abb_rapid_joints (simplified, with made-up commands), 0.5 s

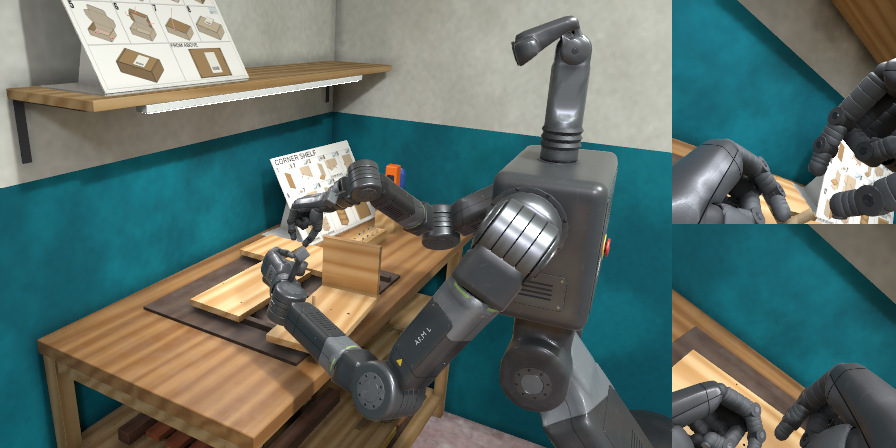R joints 54 14 -50 107 8 -98 53, 539 -42 202, 26 -1 -97, 96 -4 26, 8, tips 15 30 124, 15 64 126, 6 44 75, -10 41 66, -21 39 60. L joints 28 9 -27 79 96 -30 -2, 554 -50 146, 1 -99 -17, -97 3 -26, 0, tips 18 -35 106, 20 -53 108, 6 -44 68, -10 -42 61, -21 -40 54. Torso joints 313. Base. Camera -106 1038 689, 43 -84 -34, -88 -47 3
T_ROB_R: MoveAbsJ [53.8,14.1,-50.1,107.3,8.1,-97.5,53.3], v10, fine, tool0;
T_ROB_R: g_MoveTo 8.2;
T_ROB_R: Set_thumb [14.8,30.5,123.9];
T_ROB_R: Set_index [15.3,63.8,125.5];
T_ROB_R: Set_middle [6.4,43.6,74.6];
T_ROB_R: Set_ring [-9.6,40.6,65.9];
T_ROB_R: Set_little [-21.1,38.8,59.6];
T_ROB_L: MoveAbsJ [27.8,9.5,-27.3,79.5,96.0,-30.0,-1.7], v10, fine, tool0;
T_ROB_L: g_MoveTo 0.0;
T_ROB_L: Set_thumb [17.8,-34.5,106.1];
T_ROB_L: Set_index [19.7,-52.6,107.8];
T_ROB_L: Set_middle [6.4,-44.4,67.6];
T_ROB_L: Set_ring [-9.9,-41.6,60.6];
T_ROB_L: Set_little [-21.3,-40.1,54.4];
Set_torso [312.8];
Set_base [0.0,0.0,0.0];

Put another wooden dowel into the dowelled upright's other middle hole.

T_ROB_R: MoveAbsJ [47.6,19.1,-41.6,110.8,16.7,-87.5,53.6], v80, fine, tool0;
T_ROB_R: g_MoveTo 8.4;
T_ROB_R: Set_thumb [15.6,30.4,123.9];
T_ROB_R: Set_index [14.7,64.2,125.6];
T_ROB_R: Set_middle [6.3,43.6,74.6];
T_ROB_R: Set_ring [-9.6,40.6,66.1];
T_ROB_R: Set_little [-20.6,38.8,58.9];
T_ROB_L: g_MoveTo 0.5;
T_ROB_L: Set_thumb [17.4,-34.7,105.0];
T_ROB_L: Set_index [19.4,-50.7,105.8];
T_ROB_L: Set_middle [6.4,-44.4,67.7];
T_ROB_L: Set_ring [-9.9,-41.7,60.8];
T_ROB_L: Set_little [-20.8,-40.0,54.3];
